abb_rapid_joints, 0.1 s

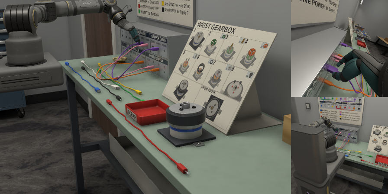R joints -70 89 -90 62 45 76 117, 577 192 940, 47 -5 -88, -8 -100 2, 12, tips 10 22 104, 13 56 106, 6 37 55. Torso joints 567. Base. Camera -57 -1496 1224, 35 89 -30, 93 -38 -4
MoveAbsJ [-69.8,88.6,-89.8,62.4,44.6,76.3,116.5], vmax, fine, tool0;
g_MoveTo 11.6;
Set_thumb [10.5,22.4,103.9];
Set_index [12.9,56.1,105.6];
Set_middle [5.8,37.0,54.8];
Set_torso [567.2];
Set_base [0.0,0.0,0.0];

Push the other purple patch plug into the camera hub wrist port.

MoveAbsJ [-78.1,85.9,-91.5,73.4,43.8,74.9,111.7], vmax, fine, tool0;
g_MoveTo 15.3;
Set_thumb [13.0,19.9,104.9];
Set_index [12.9,57.7,105.6];
Set_middle [5.3,37.2,59.7];
